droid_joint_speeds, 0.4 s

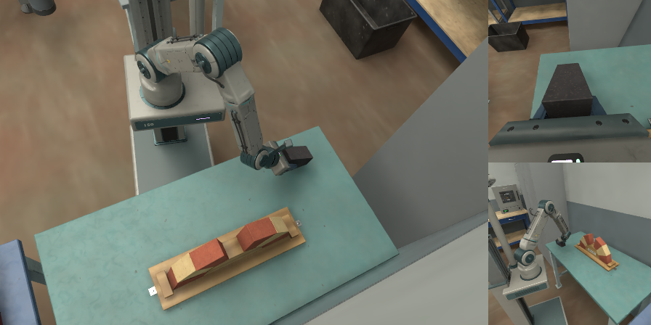R joints -33 40 1 116 84 44 34, 396 408 101, -18 71 -68, 97 25 0, 55. Torso joints 537. Base. Camera 895 11 1234, -40 18 -90, 20 97 11

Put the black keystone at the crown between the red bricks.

[-0.30, -0.35, -0.55, -0.21, -1.18, 0.08, 1.13, 0.61, 0.001, 0.000, 0.000, 0.000]
